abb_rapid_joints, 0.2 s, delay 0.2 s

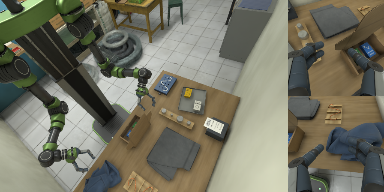R joints 36 -2 102 63 -104 33, 525 -320 967, 73 23 -64, 29 -96 -1, 57, tips 0 -38 145, 12 36 146, -12 36 146. L joints 18 1 105 60 -98 43, 568 206 992, 68 -30 -67, -41 -91 0, 56, tips 0 37 145, 12 -36 146, -12 -36 146. Torso joints 719. Base. Camera 988 -93 1873, -47 32 -82, 73 66 -16
T_ROB_R: MoveAbsJ [36.1,-1.5,101.9,62.7,-104.4,32.7], vmax, fine, tool0;
T_ROB_R: g_MoveTo 57.2;
T_ROB_R: Set_thumb [0.0,-37.9,145.3];
T_ROB_R: Set_index [11.5,36.5,146.3];
T_ROB_R: Set_middle [-11.5,36.5,146.3];
T_ROB_L: MoveAbsJ [18.0,0.6,104.9,60.2,-98.3,42.6], vmax, fine, tool0;
T_ROB_L: g_MoveTo 56.0;
T_ROB_L: Set_thumb [0.0,37.1,145.3];
T_ROB_L: Set_index [11.5,-36.2,146.4];
T_ROB_L: Set_middle [-11.5,-35.8,146.3];
Set_torso [719.1];
Set_base [0.0,0.0,0.0];

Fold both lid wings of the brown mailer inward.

T_ROB_R: MoveAbsJ [18.8,8.0,93.2,62.2,-104.0,34.6], vmax, fine, tool0;
T_ROB_R: g_MoveTo 57.7;
T_ROB_R: Set_thumb [0.0,-38.1,145.3];
T_ROB_R: Set_index [11.5,36.7,146.3];
T_ROB_R: Set_middle [-11.5,36.7,146.3];
T_ROB_L: MoveAbsJ [18.9,3.3,101.1,60.5,-99.0,41.5], vmax, fine, tool0;
T_ROB_L: g_MoveTo 56.2;
T_ROB_L: Set_thumb [0.0,36.8,145.3];
T_ROB_L: Set_index [11.5,-36.5,146.5];
T_ROB_L: Set_middle [-11.5,-35.7,146.3];
Set_base [0.1,0.1,0.0];
